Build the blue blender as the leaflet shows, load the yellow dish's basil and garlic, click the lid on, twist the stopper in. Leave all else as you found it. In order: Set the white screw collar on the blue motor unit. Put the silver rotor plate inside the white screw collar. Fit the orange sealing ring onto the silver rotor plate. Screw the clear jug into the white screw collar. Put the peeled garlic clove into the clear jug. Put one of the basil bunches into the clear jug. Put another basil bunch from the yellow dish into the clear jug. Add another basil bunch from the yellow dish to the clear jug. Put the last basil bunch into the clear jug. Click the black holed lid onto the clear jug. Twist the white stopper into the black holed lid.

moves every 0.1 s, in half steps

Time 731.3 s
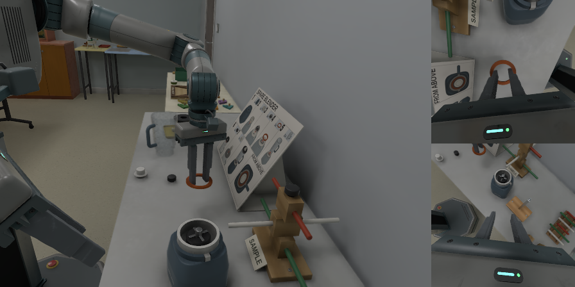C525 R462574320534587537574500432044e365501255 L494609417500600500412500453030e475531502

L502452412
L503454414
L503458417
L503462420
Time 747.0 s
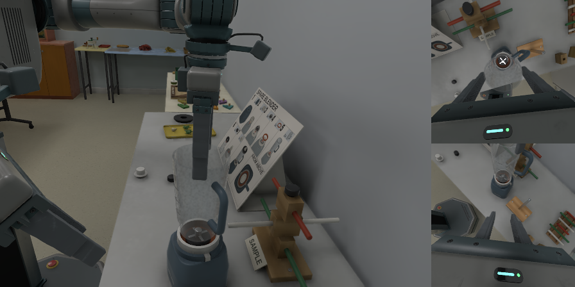C525 R462574320534587537574500432044e365501255 L497565365500600500497500400106e476501448

hold
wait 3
L496494505
hold
hold
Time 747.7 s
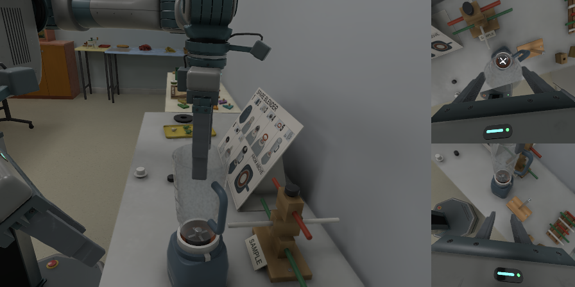C525 R462574320534587537574500432044e365501255 L497565365500600500496500400106e476501448

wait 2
L500498503499500502500
L503500503499502504500
L507502504499502507500
L507502504501500508500
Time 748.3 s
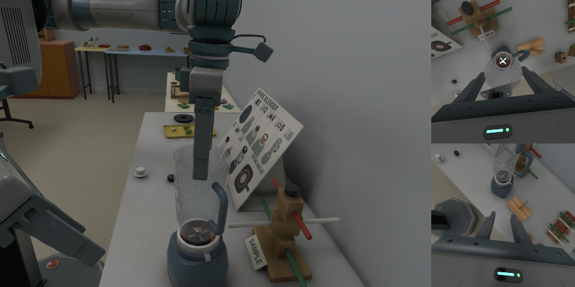C525 R462574320534587537574500432044e365501255 L498565365498600500496500400106e476502448

L510502503501500508500
L509502502499500507500
L509502502499500507500
L506504502499500507500
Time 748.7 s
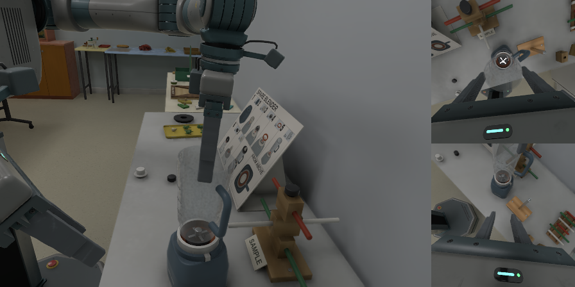C525 R462574319534587537574500432044e365501255 L500566365493600500496500400106e475503446

L507504504499500507500
L509504502
L507502504500500500500
L505500504500500497500
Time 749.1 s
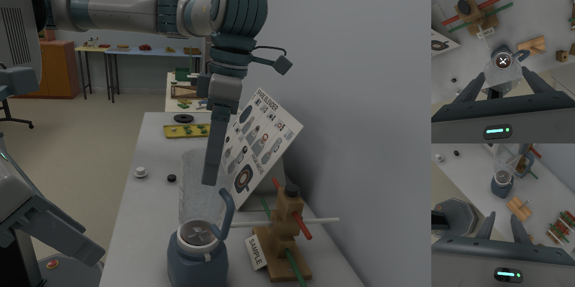C525 R462574320534587537574500432044e365501255 L501567365490599500496500400106e475504444

L497500503499500494500
L493500502499500494500
L490500502499500492500
L489500504499500492500
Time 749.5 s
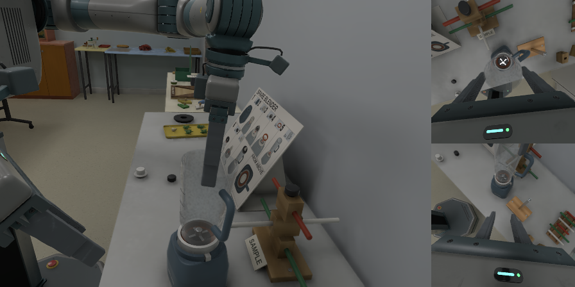C525 R462573320534587537574500432044e365501255 L501568365493600500496500400106e475504445

L486502504499500492500
L486502504499500492500
L486502504499500492500
L485502503501500493500
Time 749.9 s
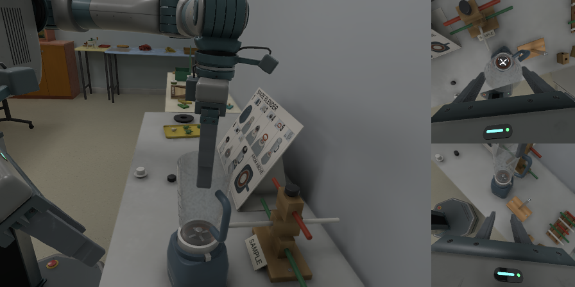C525 R462574320534587537574500432044e365501255 L499569365497600500496500400106e476504448

L486502504499500494500
L487504503
L492506504
hold
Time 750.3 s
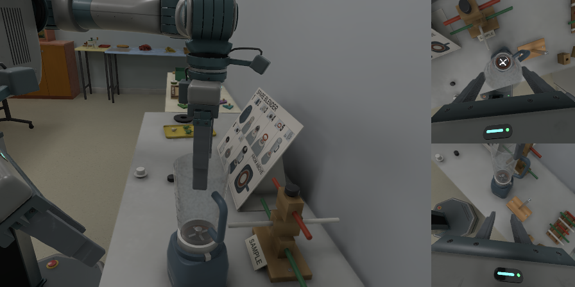C525 R462574320534587537574500432044e365501255 L498570365500600500496500400106e476504449

hold
hold
L497502503500528500490
L497506503500558500500
